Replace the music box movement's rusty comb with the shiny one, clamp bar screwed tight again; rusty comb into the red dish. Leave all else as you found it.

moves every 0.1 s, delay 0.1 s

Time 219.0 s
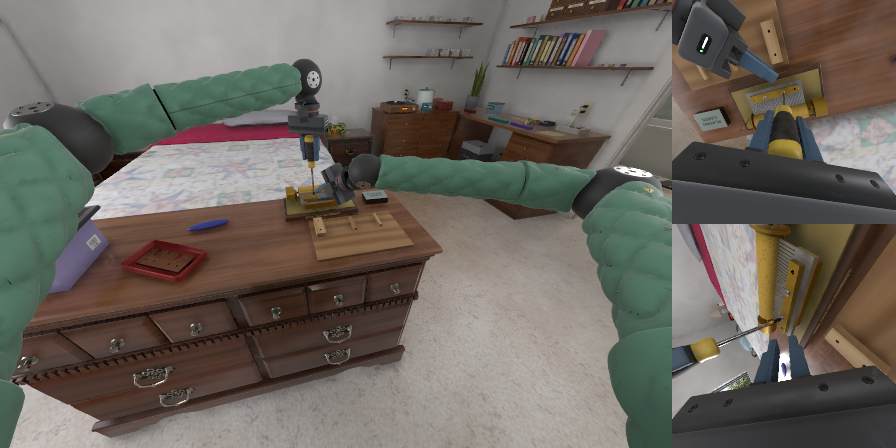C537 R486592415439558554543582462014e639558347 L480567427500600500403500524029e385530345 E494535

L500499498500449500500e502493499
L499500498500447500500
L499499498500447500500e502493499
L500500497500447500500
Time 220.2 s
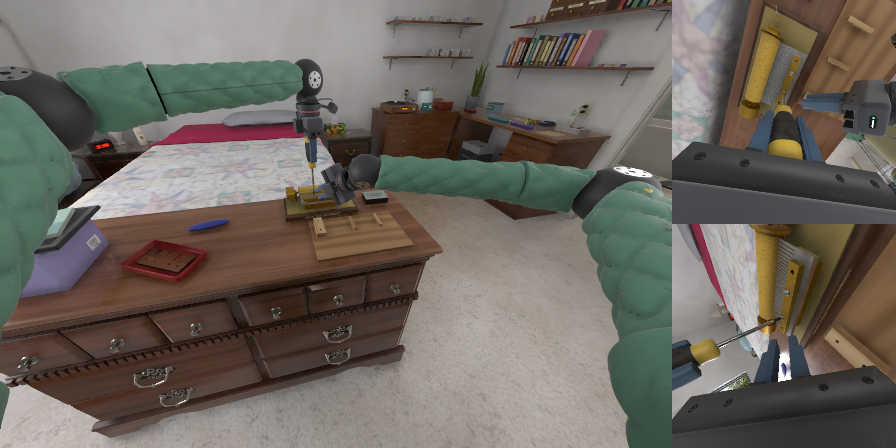C537 R486592415439558554543582462014e639558347 L481567426500600500548500412029e387518342 E494535

L499499499500447499500e504490498
L500500500500446500500
L501499499500447500500e507488499
L500500500500447500500
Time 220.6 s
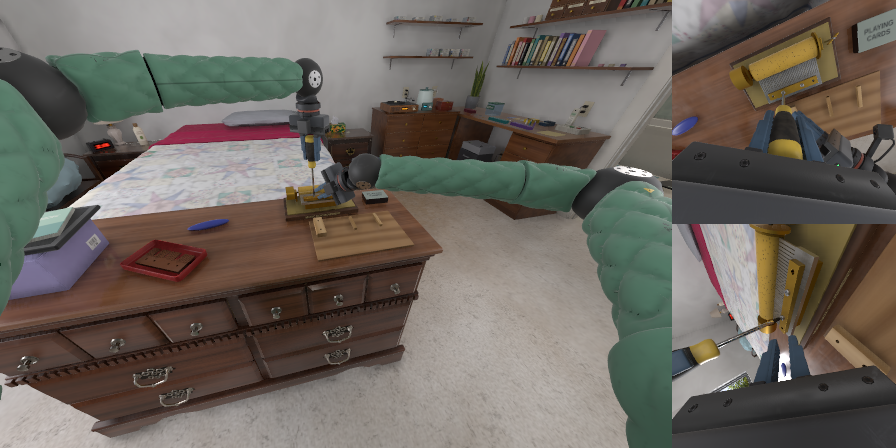C537 R486592415439558554543582462014e639558347 L481567426500600500596500474029e388513341 E494535

L499499500500447500500e506489498
L499501500500446500500
L500500500500446500500e508487497
L500499500500448500500
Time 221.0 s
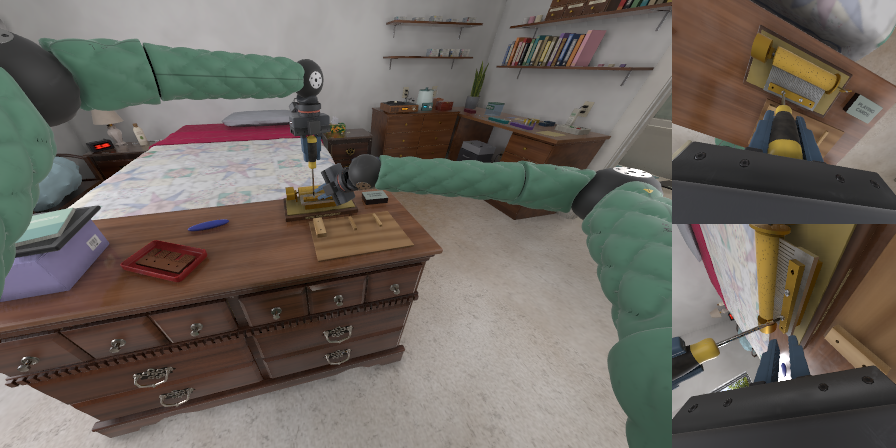C537 R486592415439558554543582462014e639558347 L481568427500600500586500551029e390508339 E494535

L499498500500446500500e508486496
L498500499501450500500
L499504498501468500500
L500508499500489500500
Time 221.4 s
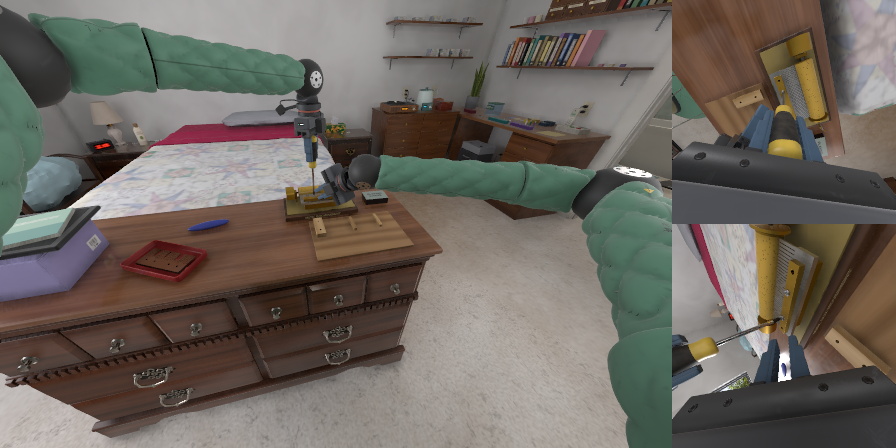C537 R486592415439558554543582462014e639558347 L481567427500600500525500597029e393501337 E494535

L499506500
L498505499500504499500
L498505499500523499500e498510504
L499505499500543500500e498514506
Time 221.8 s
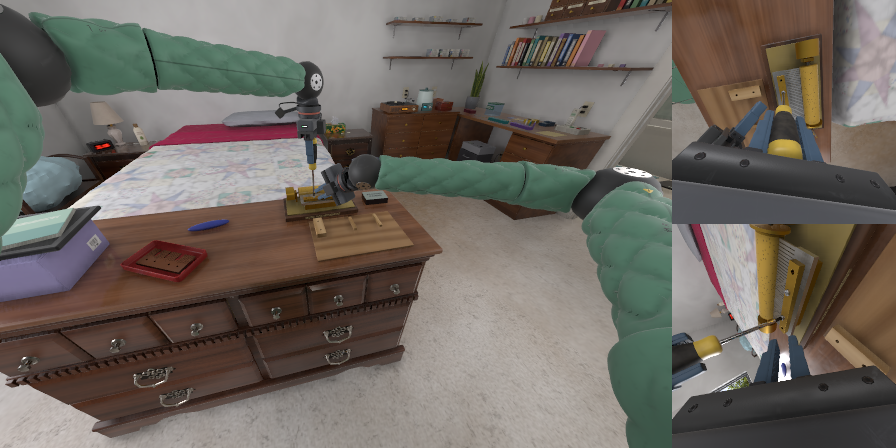C537 R486592416439558554543582462014e639558347 L481569427500600500518500598029e392501338 E494535

L501505499500553501500e497519507
L499505497501555500500e494521508
L498505497501556499500e493520507
L498505499500554499500e495520507
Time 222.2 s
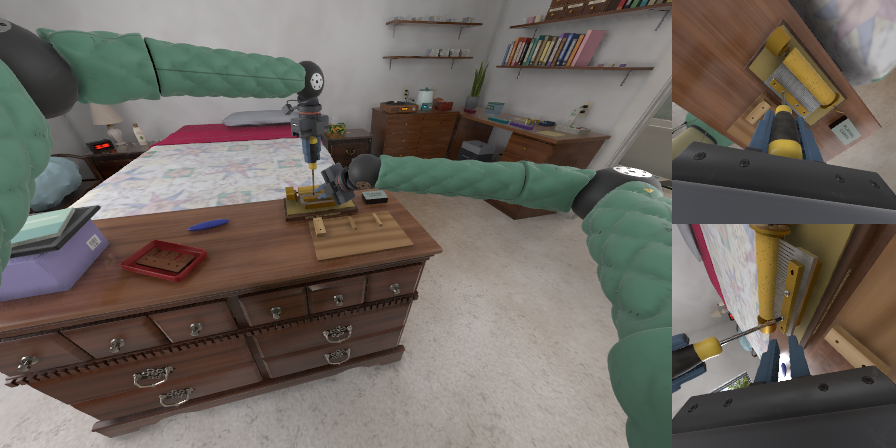C537 R486592416439558554543582462014e639558347 L481568427500600500577500563029e390506339 E494535

L500505499500556501500e498519507
L499505499500556500500e498518507
L499505497501556500500e496518506
L498505498501555499500e496519506
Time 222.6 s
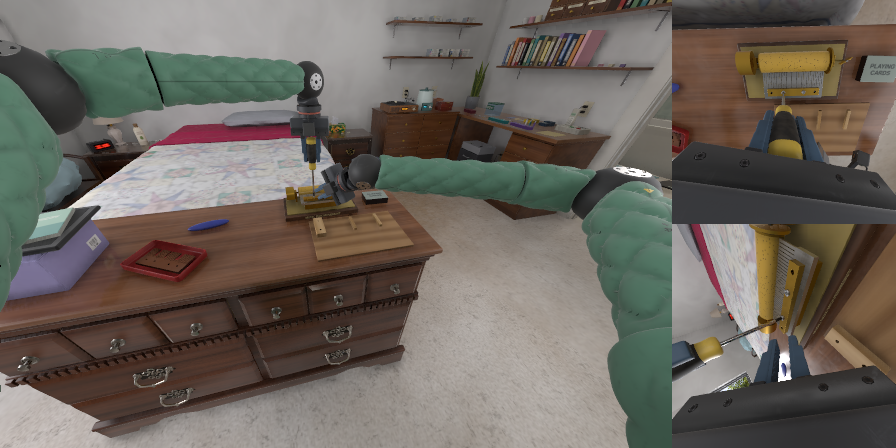C537 R486592416439558554543582462014e639558347 L481568426500600500599500488029e389512341 E494535

L499505499500555500500e498518506
L499505499500555500500e499517506
L499505499500556500500e498517505
L498505499500554499500e498517505
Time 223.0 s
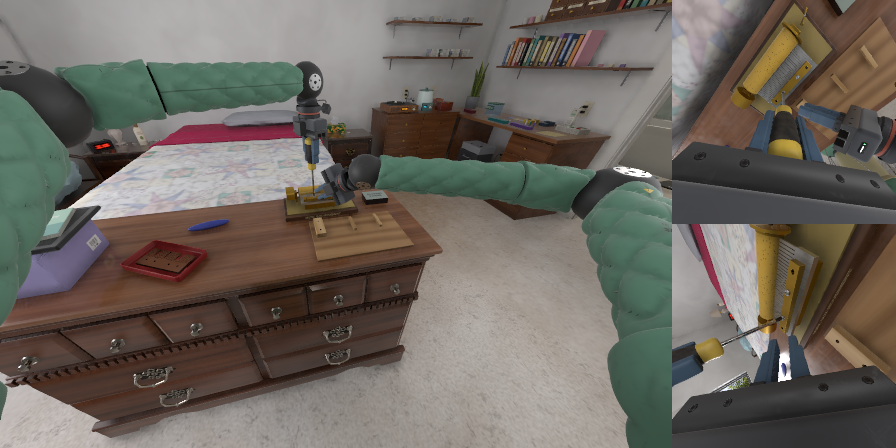C537 R486592416439558554543582462014e639558347 L481569426500600500559500419029e387518342 E494535

L498505500500556499500e498516504
L499504500500556500500e499516504
L499504499501555500500e500515505
L500504499501555500500e499514504
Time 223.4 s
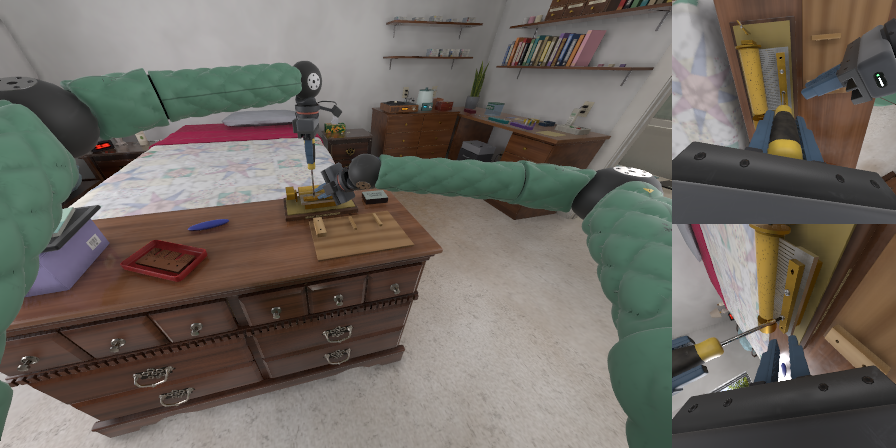C537 R486592415439558554543582462014e639558347 L480568426500600500483500402029e386523343 E494535

L500504500500555500500e501513504
L500504500500555500500e501513504
L499504500500555499500e500514504
L499504500500556499500e500515504
